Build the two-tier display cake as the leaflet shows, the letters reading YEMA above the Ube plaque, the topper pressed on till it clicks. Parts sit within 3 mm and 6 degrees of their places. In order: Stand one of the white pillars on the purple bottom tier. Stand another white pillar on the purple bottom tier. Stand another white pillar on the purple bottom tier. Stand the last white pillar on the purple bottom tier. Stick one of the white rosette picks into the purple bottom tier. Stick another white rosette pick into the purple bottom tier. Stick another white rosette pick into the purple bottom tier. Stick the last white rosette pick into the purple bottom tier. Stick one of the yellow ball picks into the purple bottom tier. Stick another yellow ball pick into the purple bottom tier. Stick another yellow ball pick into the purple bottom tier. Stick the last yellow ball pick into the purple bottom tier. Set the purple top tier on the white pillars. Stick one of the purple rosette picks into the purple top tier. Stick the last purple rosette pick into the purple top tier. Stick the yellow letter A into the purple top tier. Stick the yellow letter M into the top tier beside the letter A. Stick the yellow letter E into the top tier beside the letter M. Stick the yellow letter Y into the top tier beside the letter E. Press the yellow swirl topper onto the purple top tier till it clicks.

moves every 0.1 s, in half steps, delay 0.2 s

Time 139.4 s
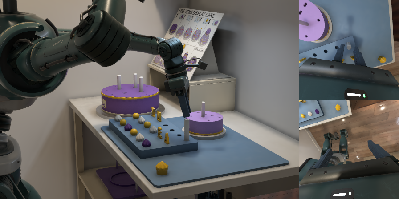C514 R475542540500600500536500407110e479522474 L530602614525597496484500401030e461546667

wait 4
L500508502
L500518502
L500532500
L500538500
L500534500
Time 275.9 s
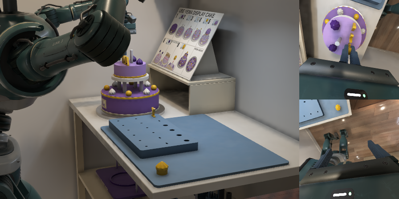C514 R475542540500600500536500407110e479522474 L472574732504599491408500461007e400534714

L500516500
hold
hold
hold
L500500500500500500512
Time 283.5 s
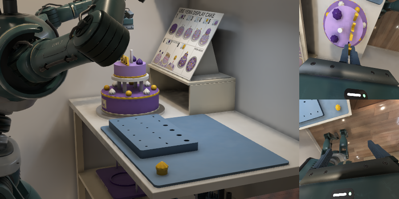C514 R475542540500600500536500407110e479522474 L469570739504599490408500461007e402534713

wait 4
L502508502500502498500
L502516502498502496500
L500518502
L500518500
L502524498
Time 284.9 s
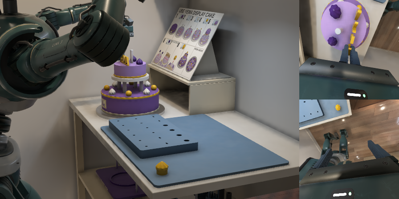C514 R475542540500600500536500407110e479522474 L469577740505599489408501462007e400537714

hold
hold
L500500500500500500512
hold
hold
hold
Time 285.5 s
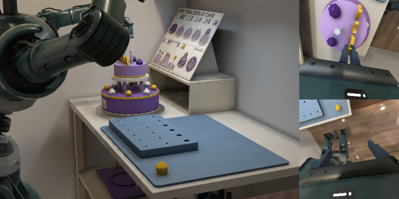C514 R475542540500600500536500407110e479522474 L469578740505599489408501462013e400538714

hold
hold
L500484500
L500466498
L502446488
L506434471e505472495
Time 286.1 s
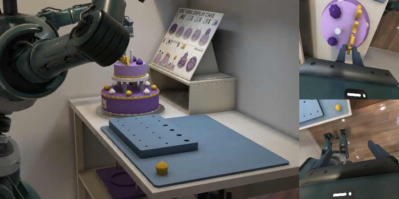C514 R475542540500600500536500407110e479522474 L469576740505599489408501462019e400537714

L513438444
L518450421498498500500
L522470405
L524488400498498498533
L526502398496498499500e508500499
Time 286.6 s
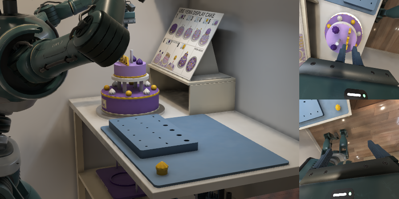C514 R475542540500600500536500407110e479522474 L472561725506599489408501461019e401532713

L525510396e512494497
L525516396
L524520398496498499500
L524524400
L524526400496498499500
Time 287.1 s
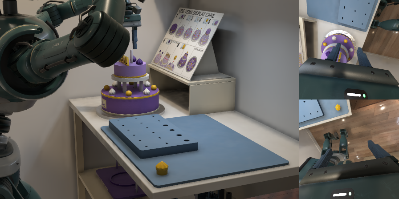C514 R475542540500600500536500407110e479522474 L479563697506599487408501460052e404531712

L526528398
L524530400498498498500e543496487
L524530402498498498500
L522532403496498499500
L524536402
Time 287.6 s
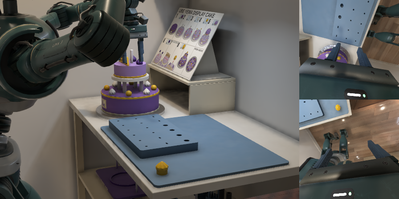C514 R475541540500600500536500407110e479522474 L485570669508599485409501458052e414532710

L524534402498500498500
L522536403498500498500e560502466
L522536403498498498500e560502462
L522538403496498499500e561510458
L522540405e561514454
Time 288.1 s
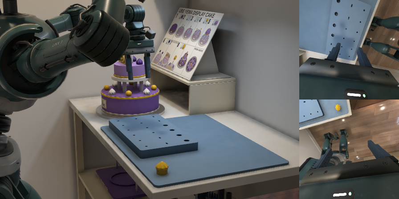C514 R475542540500600500536500407110e479522474 L491580642509598483410501457052e430533702

L523540406498498498500e560512448
L524542402498498498500e559514442
L524540404498498498500e557514437
L523540406498498498500
L521542407498498496500
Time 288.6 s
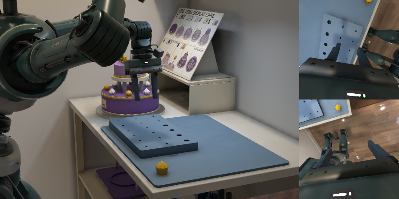C514 R475542540500600500536500407110e479522474 L498591615509598481410500456052e447536688

L521544407
L521546407496498499500
L523546406
L523546408e528526418
L521546411498498498500e524524414
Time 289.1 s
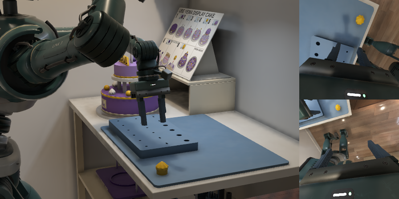C514 R475541540500600500536500407110e479522474 L503603590511597479411500454052e460543668

L518546419498498496500e516526421
L517544429e509526430
L512534452498500498500
L507522473
L505510489
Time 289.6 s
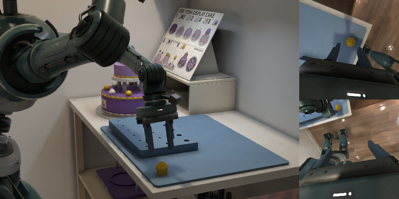C514 R475542540500600500536500407110e479522474 L508616567512597478412500453052e466550646

hold
hold
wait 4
L498508500
L496520500
L496532500
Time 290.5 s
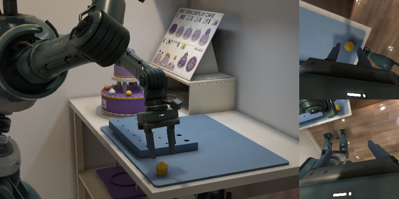C514 R475542540500600500536500407110e479522474 L509618565512596477412500453052e466552642

L498540498
L498534498
L500522500500500500460
L500512502500500500460
L500504500500500500460
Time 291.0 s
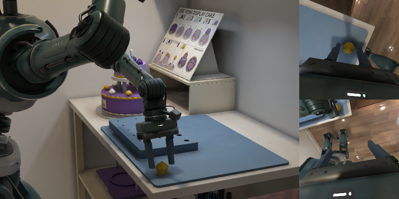C514 R475542540500600500536500407110e479522474 L508626565512597477412500453052e465557641

L500500500500500500460
L500500500500500500465
hold
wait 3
L500490500
L499480504500498500500
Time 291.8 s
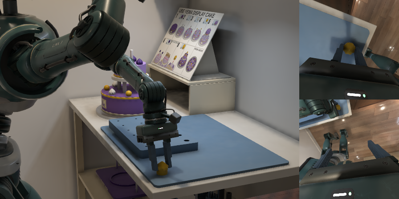C514 R475542540500600500536500407110e479522474 L509627565512597477412500453033e465558641

L495470527500490500500
L493464555500482500500e499468557
L490460578500476500500e493462575
L487458590500474500500e485464587
L486456595500474500500e477468590
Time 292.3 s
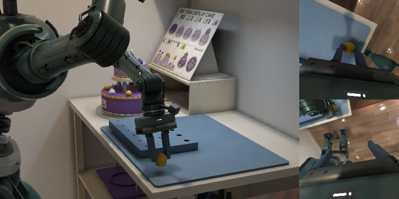C514 R475542540500600500536500407110e479522474 L508621571514596478415500447033e465553648

L486456596500474502500e472468584
L486458596500476502500e466468583
L486460596500478502500
L486458598500478500500
L484460597500478500500
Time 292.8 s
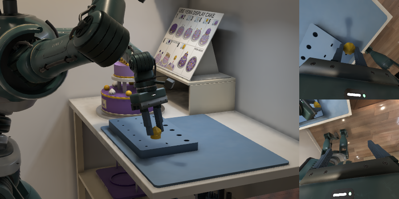C514 R475542540500600500536500407110e479522474 L504609597519596482431500428033e458544672

L484458599500478502500
L484460599500478502500e443474561
L486460598500478500500e439474558
L486460598502478500500e434478555
L484460599502480502500e433482549
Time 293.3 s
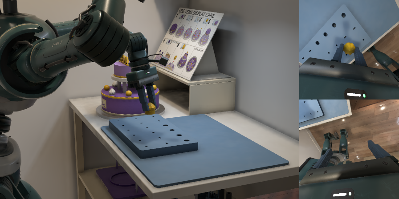C514 R475541540500600500536500407110e479522474 L499598624522596485447499415033e444538692

L484460599500480502500
L484462597500478502500
L484462597500478500500
L484462599500480500500
L484462599500480500500e438490524
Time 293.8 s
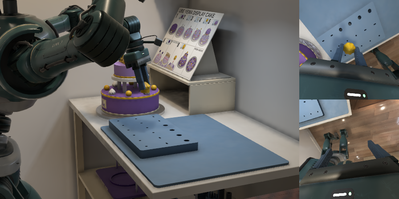C514 R475541540500600500536500407110e479522474 L495587651524597491466499406033e426534705

L484462599502478500500e448488517
L484464597502478502500e451492514
L484464597500478502500
L482464599500478500500
L482464601500478500500
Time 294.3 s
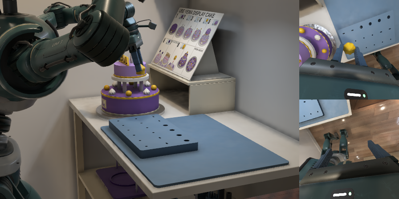C514 R475542540500600500536500407110e479522474 L491576678526597496485500401033e409532711

L484464601500476500500
L484466599502476500500
L482468599502476500500e480488500
L482468601500474500500
L484472597500472500500
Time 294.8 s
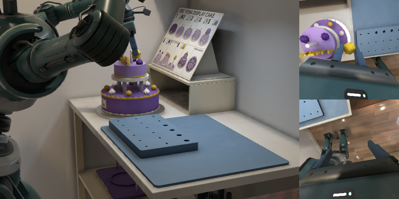C514 R475542540500600500536500407110e479522474 L486567705526596501507499400033e400532713

L485482587502470502500
L487490570502472502500
L492496547502480500500
L497502525502488500500
L499504508500494500500
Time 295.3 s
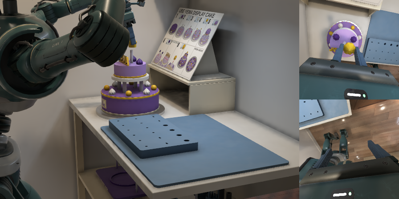C514 R475542540500600500536500407110e479522474 L482560730524597508532499405033e399530713

L500502500500498500500
hold
hold
hold
hold
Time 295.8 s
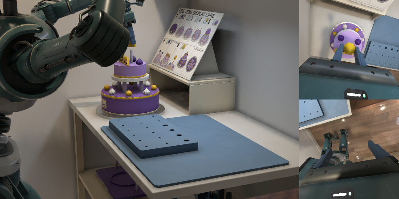C514 R475542540500600500536500407110e479522474 L481561733524597510538500407033e399530713

hold
L500504498
L497508494498500500500
L495510495
L496512497
L500510500
L504510501
L504508501
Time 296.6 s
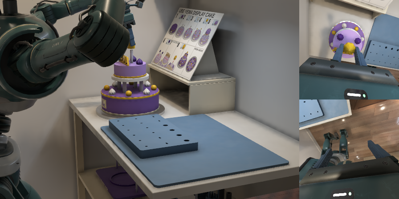C514 R475542540500600500536500407110e479522474 L481563732524597509538499407033e397531713

L502508502
L502508500
L500510500
L500512500500500502500
hold
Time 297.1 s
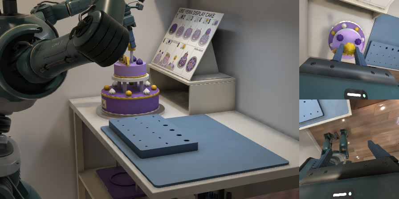C514 R475541540500600500536500407110e479522474 L481564732524597509538499407033e398532713

hold
hold
hold
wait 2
L498500500
L498504500
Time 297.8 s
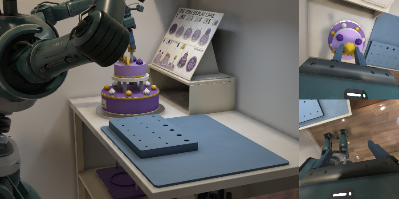C514 R475542540500600500536500407110e479522474 L481566732523597509538500407033e398532714

L498510500
L500514500
L500514500
L500520502
L500524502
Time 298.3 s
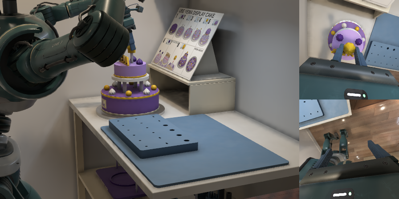C514 R475541540500600500536500407110e479522474 L481567732524597510538500407033e397532714

L498526502
L500526502
L500524502
L498518502
L498510502
L500504502
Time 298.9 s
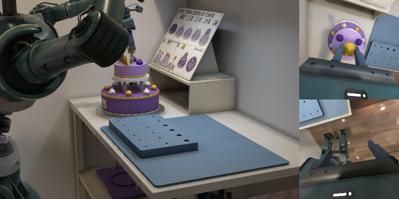C514 R475542539500600500536500407110e479522474 L481567732525596510538500407033e397533714

L500498500
L500494500
L500492500
hold
hold
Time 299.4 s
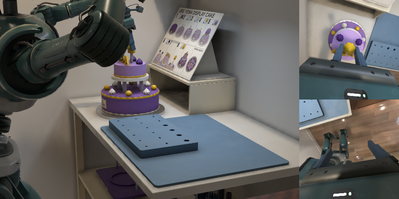C514 R475542540500600500536500407110e479522474 L481567733523597509538500407033e397533714

hold
hold
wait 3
L500502500
L500506500
L500506500
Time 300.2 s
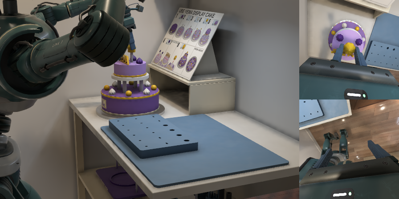C514 R475541540500600500536500407110e479522474 L481566733523597509538500407033e398532714

hold
hold
L500502500498500500500
hold
L500502500498500500524
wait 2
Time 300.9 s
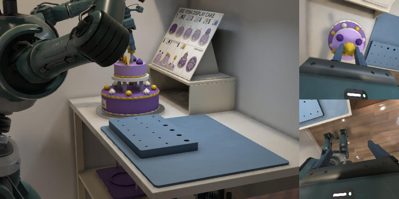C514 R475542540500600500536500407110e479522474 L481567733524597509538500407033e397533714

L500500500500500500500
hold
hold
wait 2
L500492500
L500482498e500488498
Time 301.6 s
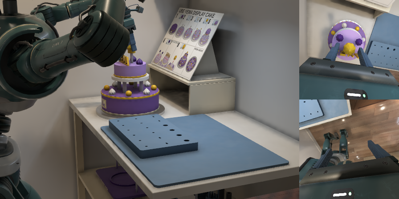C514 R475542540500600500536500407110e479522474 L481567733524597509538499407057e397533714

L500470498
L498462496500500500540
L486454486500500500540
L470452469500500500540
L452460452505500495540
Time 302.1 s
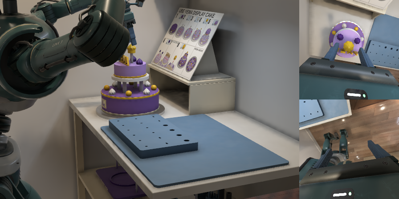C514 R475542540500600500536500407110e479522474 L481560732524597509538499407066e398530713

L442474441509500491500
L440486441509500491500
L447494448507500493500
L463498462505500495500
L479500474504500498500
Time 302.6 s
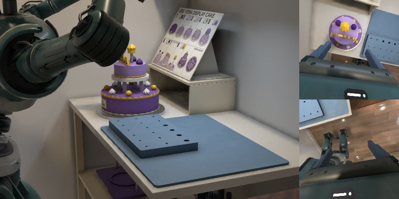C514 R475542540500600500536500407110e479522474 L467552718530594515538503408110e385532714

L491500489
hold
hold
hold
hold
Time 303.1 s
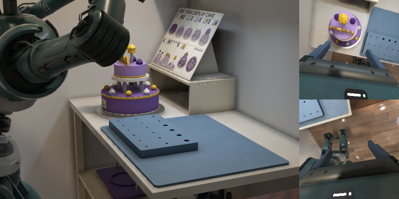C514 R475542540500600500536500407110e479522474 L462552713531593518538505408110e379534714

hold
hold
hold
hold
hold
